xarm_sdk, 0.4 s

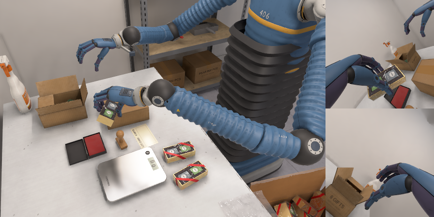R 872 -204 945, 71 8 -70, 70 4 71, 72, tips 15 -2 142, 23 85 142, 6 85 142, -11 86 137. L 864 127 942, 35 -38 -86, -72 48 -50, 58, tips 15 -5 144, 23 -79 142, 6 -79 142, -11 -79 138. Camera 975 822 1555, -31 -68 -67, -91 41 0
right.set_servo_cartesian([871.7, -203.7, 945.2, 134.6, -1.8, 94.7])
right.set_gripper_position(528)
right.move_thumb(14.6, -2.4, 142.5)
right.move_index(22.9, 84.7, 142.5)
right.move_middle(6.0, 85.0, 142.2)
right.move_ring(-10.7, 85.6, 137.2)
left.set_servo_cartesian([863.9, 126.9, 942.2, -149.5, -6.0, -126.9])
left.set_gripper_position(427)
left.move_thumb(15.1, -5.4, 144.2)
left.move_index(22.7, -78.6, 142.0)
left.move_middle(5.9, -79.1, 141.9)
left.move_ring(-10.6, -79.1, 137.6)

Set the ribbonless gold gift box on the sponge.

right.set_servo_cartesian([815.3, -232.8, 936.1, 130.4, -0.2, 101.0])
right.set_gripper_position(527)
right.move_thumb(14.6, -1.9, 142.5)
right.move_index(22.8, 84.8, 142.5)
right.move_middle(6.2, 84.6, 142.2)
right.move_ring(-10.7, 85.5, 137.1)
left.set_servo_cartesian([909.5, 31.6, 948.1, -154.8, -12.5, -117.3])
left.set_gripper_position(317)
left.move_thumb(15.6, -19.5, 146.2)
left.move_index(22.1, -70.7, 140.9)
left.move_middle(5.9, -75.9, 141.1)
left.move_ring(-10.4, -76.1, 137.6)
